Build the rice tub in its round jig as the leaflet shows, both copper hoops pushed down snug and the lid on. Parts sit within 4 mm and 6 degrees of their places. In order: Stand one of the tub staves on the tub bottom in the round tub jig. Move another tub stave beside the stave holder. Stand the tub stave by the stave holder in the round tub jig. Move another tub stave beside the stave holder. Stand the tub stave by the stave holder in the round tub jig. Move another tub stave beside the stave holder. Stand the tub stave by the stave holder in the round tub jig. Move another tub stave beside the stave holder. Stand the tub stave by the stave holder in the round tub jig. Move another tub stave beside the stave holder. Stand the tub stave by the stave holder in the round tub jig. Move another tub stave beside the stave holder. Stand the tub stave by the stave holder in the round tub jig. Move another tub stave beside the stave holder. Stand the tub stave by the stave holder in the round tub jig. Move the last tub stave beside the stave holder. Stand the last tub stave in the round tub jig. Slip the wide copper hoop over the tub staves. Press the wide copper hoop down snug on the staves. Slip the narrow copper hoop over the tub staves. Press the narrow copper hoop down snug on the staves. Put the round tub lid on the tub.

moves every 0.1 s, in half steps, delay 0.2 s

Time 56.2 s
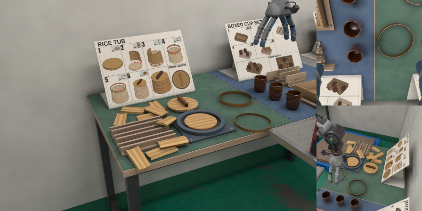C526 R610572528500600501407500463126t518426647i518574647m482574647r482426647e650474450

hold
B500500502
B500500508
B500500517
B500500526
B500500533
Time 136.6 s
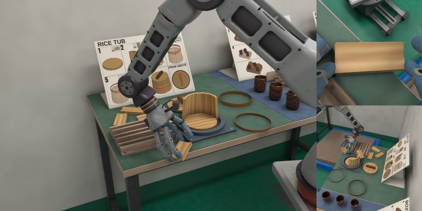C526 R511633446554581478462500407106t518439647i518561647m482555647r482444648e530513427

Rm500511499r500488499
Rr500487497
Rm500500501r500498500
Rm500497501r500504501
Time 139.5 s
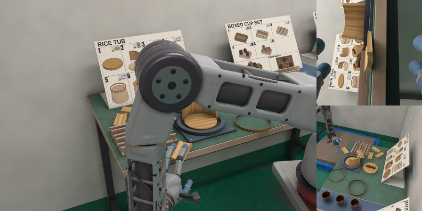C526 R510638425537500593509600497110t518437647i518563647m482563646r482437646e500545369

R507502521502500508500t500511500i500491500m500490500r500511500
R508502523502500508500t500510500i500490500m500489500r500512500
R509502525502500508500i500489500m500488500r500511500
R510502522501500506500t500504500i500488500m500488500r500511500
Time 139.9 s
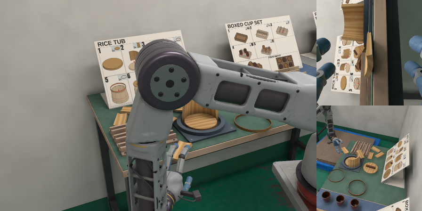C526 R511638429537500593504600498095t518446647i518557646m482556646r482445646e500545371

R508500519t500504500i500488500m500488500r500512500
R504500512t500506500i500495500m500495500r500506500
R503500505t500508500i500495500m500495500r500505500
R501500502t500508500i500496500m500497500
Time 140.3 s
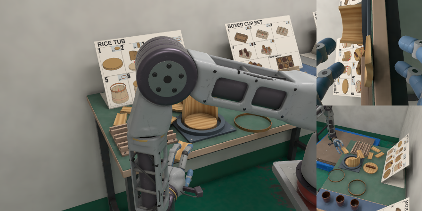C526 R513639433537501593500600499075t518452647i518543646m482542646r482459646e500545376

Rt500501500i500492500m500492500r500508500
Rt500513498i500474495m500476495r500524495
Rt500501500i500501500m500491500r500509500
Ri500506501m500492503r500508503
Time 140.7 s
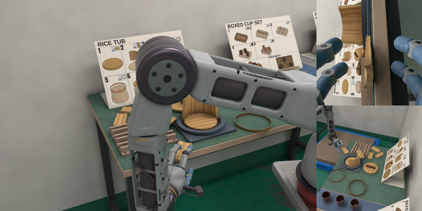C526 R513639434537501593500600499062t518459647i518537646m482536646r482464646e500545376

Rm500491502r500509502
Rm500488500r500512500
Ri500502500m500485497r500515497
Rm500485497r500515497
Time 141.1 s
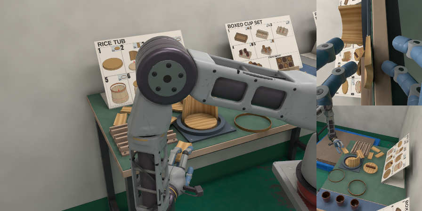C526 R513639434537501593500600499061t518461647i518538647m482522648r482479647e500545376

Rm500487497r500513497
Rm500488497r500510497
Rm500484494r500515494
hold
hold
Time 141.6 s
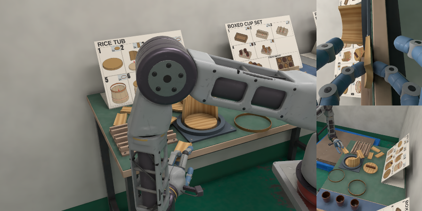C526 R513639434537501593500600499062t518461647i518539647m482510646r482490646e500545376

R502488499m500486494r500516494
R502476499501502502500
R505460504502506508500
R507450510502512517500
R511448517505524534500
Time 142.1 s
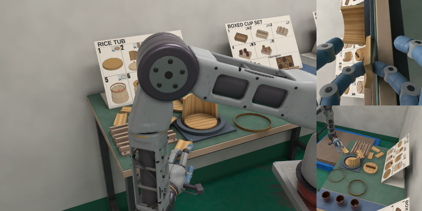C526 R513636434538501593500600499062t518461647i518539647m482510646r482490647e500542376

R511452521510534547500
R514456526513542557500
R515462528517546561500
R516466530520550562500
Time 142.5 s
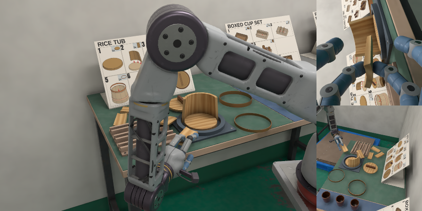C526 R516626437552508585477597505062t518461647i518539647m482510647r482490647e506530383

R516468530522552558500
R517468532526552556500
R517472532528554553500
R521474534530556552500
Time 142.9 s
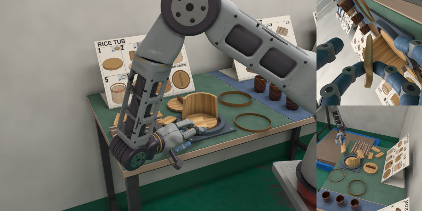C526 R520619442572526565443575533062t518461647i518539647m482510647r482490647e515517396

R521476534531558549500
R522478536532558546500
R522480536533558544500
R523480535535562540500
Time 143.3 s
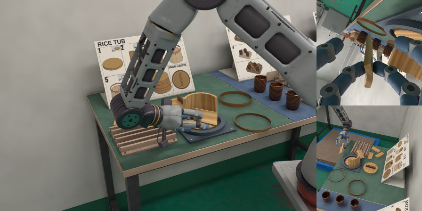C526 R524613449580545540442539572062t518461647i518539647m482510647r482490647e525508407

R523482535534564538500
R524484537535564536500
R526486536534564534500
R525488534533566532500
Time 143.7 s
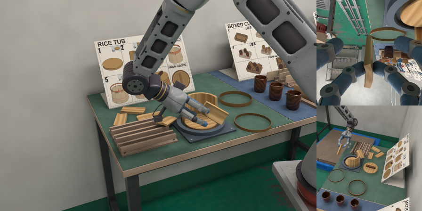C526 R529610456576563517476504597062t518461647i518539647m482510647r482490647e537501416

R525488534534568529500
R525490534533568528500
R527490533532568526500
R527492533531570524500
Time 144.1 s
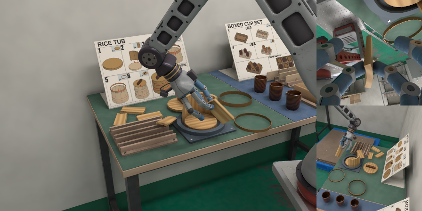C526 R534607463563578500527478594062t518461647i518539647m482510647r482490647e550494422

R525492534531572524500
R525494534528572523500
R527494533528572522500
R527496533526574522500
